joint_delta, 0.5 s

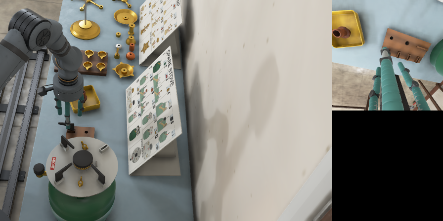R joints 24 -78 53 101 -7 30 -14, 430 249 102, 0 0 -100, 87 -49 0, 67. Torso joints 831. Camera 568 -783 1391, 13 64 -76, 99 -3 15

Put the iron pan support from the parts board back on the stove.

R503499512497507486503460
